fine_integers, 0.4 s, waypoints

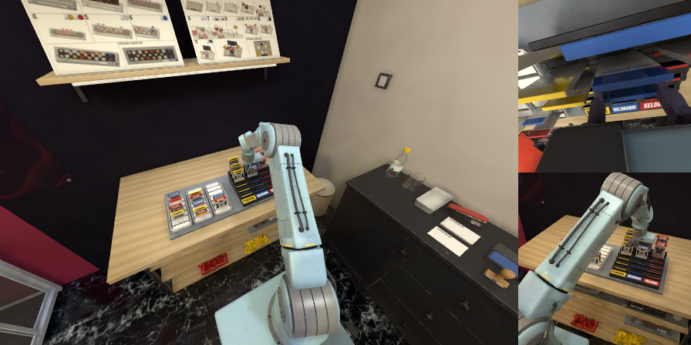R 703 -135 126, 17 0 -98, 0 -100 0, 57. Base. Camera 15 146 739, 67 -35 -65, -46 -89 0
70306,-13506,12600,31282,59,2732,5737,0,0,0

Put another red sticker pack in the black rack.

69628,-12050,17157,31279,61,2732,7200,0,16,0
